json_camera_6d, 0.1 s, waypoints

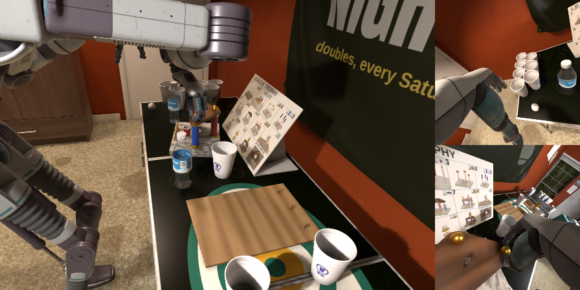R -88 -119 1051, -3 86 51, 60 43 -68, 20, tips 23 37 153, 34 79 154, 8 76 153. L -432 -434 1332, -3 84 54, -69 37 -62, 119, tips 21 14 152, 30 -130 154, 6 -130 154. Base. Camera 624, 5 -85 -52
{"right": {"position": [-0.088, -0.119, 1.051], "rotation": [0.801, -0.281, 0.528, 0.597, 0.427, -0.679], "gripper": 0.020, "thumb": [0.023, 0.037, 0.153], "index": [0.034, 0.079, 0.154], "middle": [0.008, 0.076, 0.153]}, "left": {"position": [-0.432, -0.434, 1.332], "rotation": [0.721, 0.395, -0.570, -0.692, 0.369, -0.620], "gripper": 0.119, "thumb": [0.021, 0.014, 0.152], "index": [0.030, -0.130, 0.154], "middle": [0.006, -0.130, 0.154]}, "base": [0.000, 0.000, 0.000]}

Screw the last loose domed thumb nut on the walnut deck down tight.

{"right": {"position": [-0.088, -0.118, 1.051], "rotation": [0.799, -0.282, 0.531, 0.600, 0.429, -0.676], "gripper": 0.025, "thumb": [0.022, 0.033, 0.152], "index": [0.034, 0.084, 0.154], "middle": [0.008, 0.081, 0.153]}, "left": {"position": [-0.433, -0.434, 1.332], "rotation": [0.717, 0.393, -0.575, -0.696, 0.365, -0.618], "gripper": 0.119, "thumb": [0.021, 0.014, 0.152], "index": [0.030, -0.130, 0.154], "middle": [0.006, -0.130, 0.154]}, "base": [0.000, 0.000, 0.001]}
